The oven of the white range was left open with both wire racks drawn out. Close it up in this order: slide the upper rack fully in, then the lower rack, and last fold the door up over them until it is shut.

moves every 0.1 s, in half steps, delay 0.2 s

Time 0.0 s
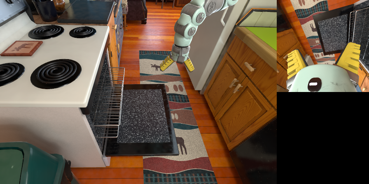C547 R547598379505600496400505505087e578529398

hold
R494498499
R476494497499500506500
R441484494494500513500
R401472496493502522500e461504492
R365458503491502530500e446502491
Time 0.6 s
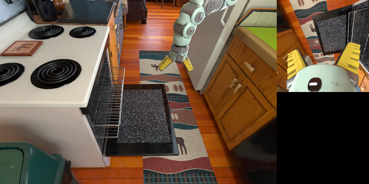C547 R544597379502600495400503505087e577529398

R342442516493500536500e435500496
R329424535496498541500e426498504
R326410553501498545500e424496512
R340404571507498546500e428490522
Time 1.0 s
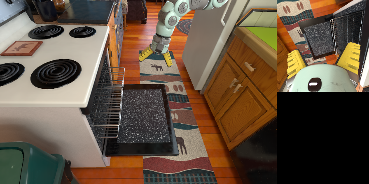C547 R517588380482598490402482505087e567530397

R363404579512498543500e437488528
R387408580513498537500e446486531
R418424572513498530500e460488529
R445444554512500521500
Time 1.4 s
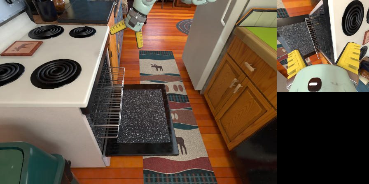C547 R484567396451587494413451502087e549528402

R472470531508500512500
R492488513
hold
hold
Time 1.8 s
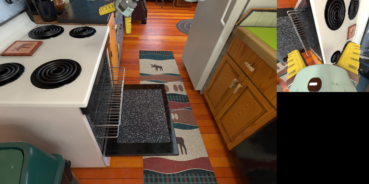C547 R476559404443582498418443498087e546526405

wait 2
R499504498
R500512500e499512498
R500518500e499520498
R501526502e500528500
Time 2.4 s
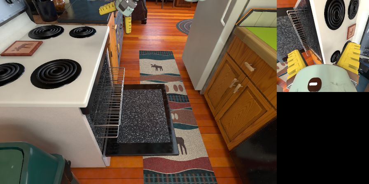C547 R476559404443582499418443498087e546526406

R499530498e500532500
R500540500e500540500
R500544500e500544500
R500550500e502548499
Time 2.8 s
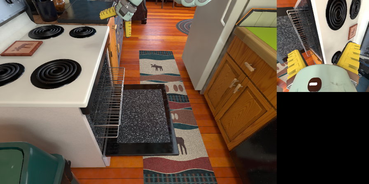C547 R476564404443582499418443498087e546531406

R500556500e503550501
R500558500e503550501
R500550500e503546501
R500544500e502544499
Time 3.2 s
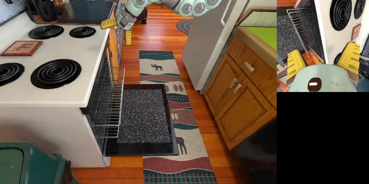C547 R476574404443582499418443498087e546541405

R500542500e500544500
R501544502e500546500
R500546500e500546500
R500548500e502546499
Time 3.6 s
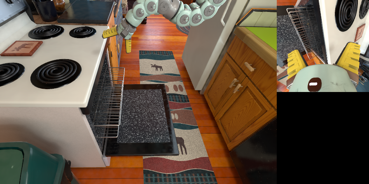C547 R476585404443582499418443498087e546552405

R500544500e500544500
R502542499e500544500
R500544500e500546500
R500550500e500548500
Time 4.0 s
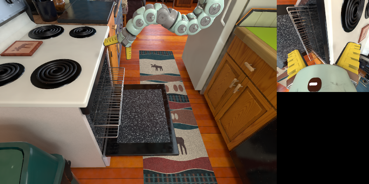C547 R476594404443582499418443498087e546561405

R500548500e500546500
R500544500e500544500
R500542500e500544500
R500546500e500546500
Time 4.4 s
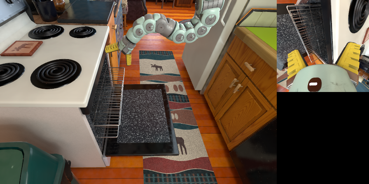C547 R476603404443582499418443498087e546568405

R500546500e500546500
R500544500e500546500
R500546500e500546500
R500546500e501546502
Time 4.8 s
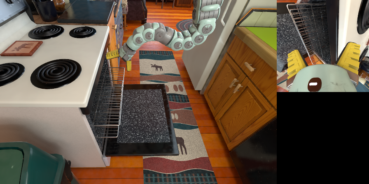C547 R476612404443582499418443498087e546577405

R500548500e503546501
R500544500e500546500
R500546500e502546499
R500544500e500546500
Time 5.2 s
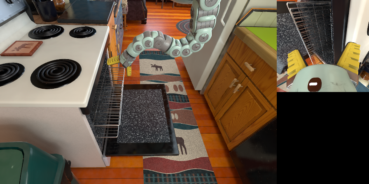C547 R476621404443582499418443498087e546586405

R500546500e500546500
R500546500e500546500
R500546500e500546500
R500546500e502546499
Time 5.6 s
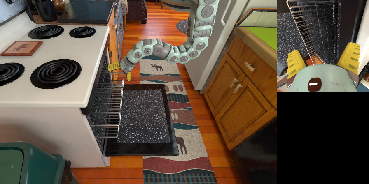C547 R476630404443582499418443498087e546596405

R500546500e502546499
R500546500e501546502
R500546500e501546502
R500546500e500546500
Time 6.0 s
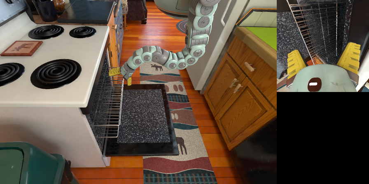C547 R476639404443582499418443498087e546605405

R500546500e502546499
R500546500e500546500
R500544500e501546502
R500540500e500544500
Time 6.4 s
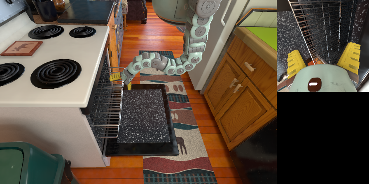C547 R476648404443582499418443498087e546614405

R500534500e500542500
R500528500e500534500
R500520500e500524500
R500512500e500512500
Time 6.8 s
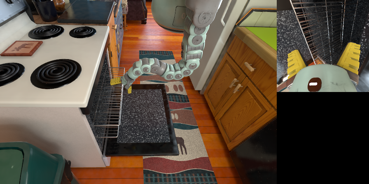C547 R476656404443582499418443498087e546623405

hold
R500504500
hold
hold
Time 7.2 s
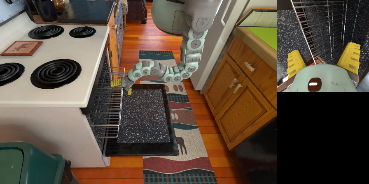C547 R476659404443582499418443498087e546626405

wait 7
R500504500
R500512500e500514500
R500526500e500528500
R500540500e500542500
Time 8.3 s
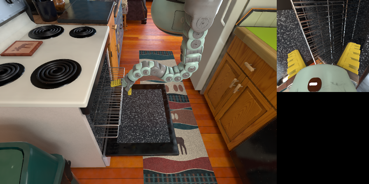C547 R476660404443582499418443498087e546626405

R500552500e502548499
R500558500e503552501
R500556500e503550501
R500550500e503548501
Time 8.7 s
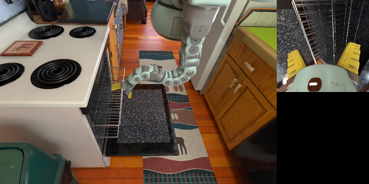C547 R476670404443582499418443498087e546636405

R500550500e502548499
R500548500e502548499
R501548502e500548500
R500548500e501548502
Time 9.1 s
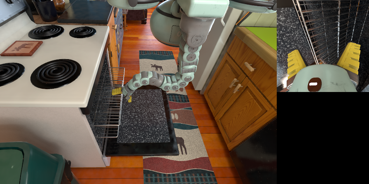C547 R476679404443582499418443498087e546643405

R500548500e501548502
R500546500e500546500
R500544500e502546499
R500540500e500544500
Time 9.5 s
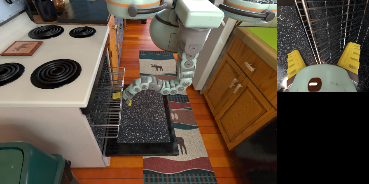C547 R476688404443582499418443498087e546653406

R500530500e498538501
R500516500e500522500
hold
hold
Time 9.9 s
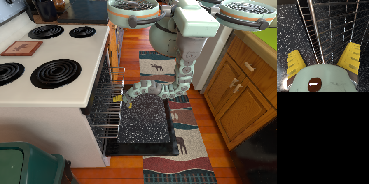C547 R476695404443582499418443498087e546662406

hold
R500500500
hold
R493500500
R477504498501500502500
R461504499
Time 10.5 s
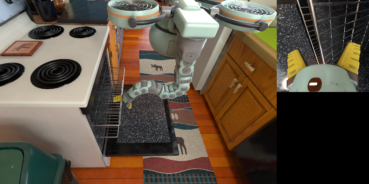C547 R476695404443582499418443498087e546663405

R451504499499500503500
R444500499
R441502498501500504500
R430498499500500507500
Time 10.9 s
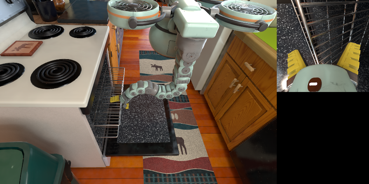C547 R468696404442581499419442498087e537662405

R415496499499500510500
R402492498499500513500
R398490498500500514500
R400490497500500514500
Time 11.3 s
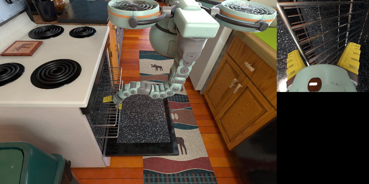C547 R456697403439579499421439498087e528661405

R400490497500500514500
R405490498499500513500
R418488500498500511500
R437490499498500508500
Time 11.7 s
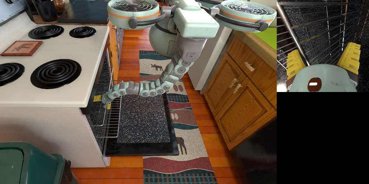C547 R437696403432574499426432498087e513657404

R454492499500500507500
R464494500
R468496499499500503500
R473494499
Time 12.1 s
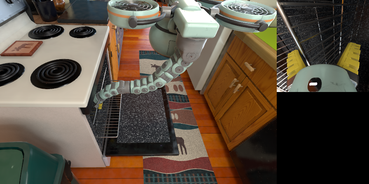C547 R424695403428569499431428499087e501651404

R483496499
hold
hold
R496496501
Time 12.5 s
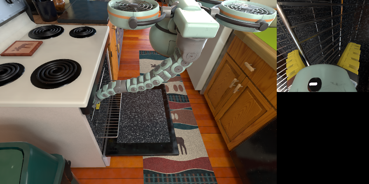C547 R420695403428569498431428499087e497647404

R506496501
R519496499500500500500
R532498501501500497500
R549506501500500493500
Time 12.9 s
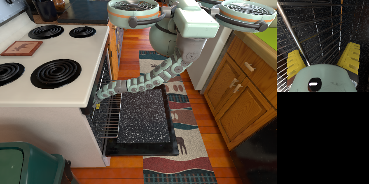C547 R420695403427569498431427499087e498649404

R556504501500500493500
R566506502500500493500
R573506502502500492500
R584506504501500490500
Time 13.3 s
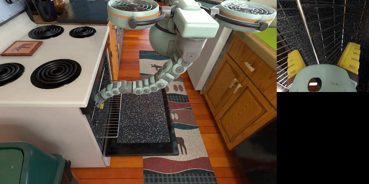C547 R428694403429571498429429499087e506654405

R593506503501500490500
R602506504501500487500
R606508504501500487500
R608506503501500487500
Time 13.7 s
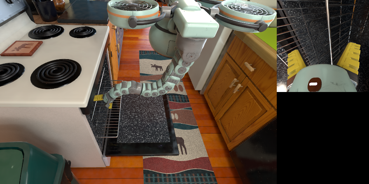C547 R444694403433574498426433499087e520659405

R607506501501500487500
R595506502499500488500
R574504503501500490500
R544506502
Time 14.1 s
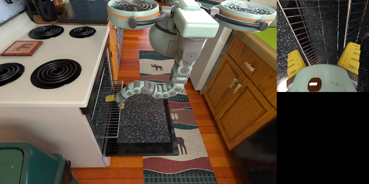C547 R466695403439579499421439498087e537662405

hold
hold
R500500500
hold
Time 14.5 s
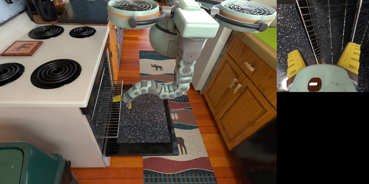C547 R476695404442582499418442498087e545663405

hold
hold
R501502502
hold
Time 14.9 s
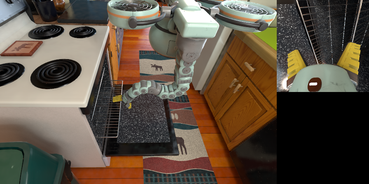C547 R476695404443582499418443498087e545662405

hold
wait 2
R502506499e500506500
R502518499e500518500
R500532500e500534500
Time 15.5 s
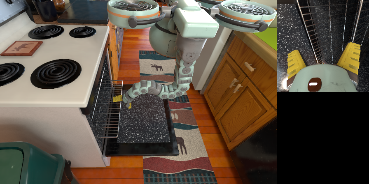C547 R476695404443582499418443498087e545663405

R500544500e500544500
R500554500e501550502
R500558500e503550501
R500552500e502548499
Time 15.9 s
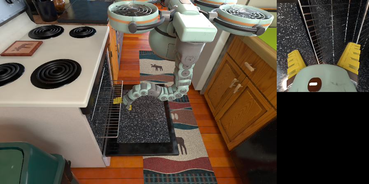C547 R476701404443582499418443498087e545668405

R501546502e500546500
R501546502e500546500
R500546500e500546500
R500546500e500546500
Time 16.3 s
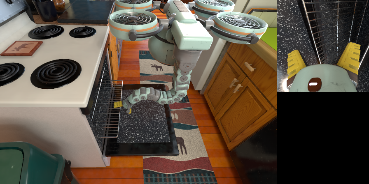C547 R476712404443582499418443498087e546678405

R500546500e500546500
R500544500e500546500
R500546500e500546500
R500546500e500546500
